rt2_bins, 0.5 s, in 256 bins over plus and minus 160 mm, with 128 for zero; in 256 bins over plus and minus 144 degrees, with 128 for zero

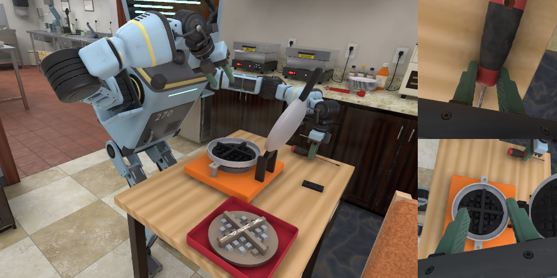R 421 -83 347, 12 65 -75, 90 25 36, 49. L 658 283 19, -5 -1 -100, 0 100 -1, 25. Base. Camera 873 -753 520, -54 73 -42, 79 61 5

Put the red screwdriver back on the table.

0 128 128 128 128 128 128 141 128 128 124 128 128 128 254 128 128 128
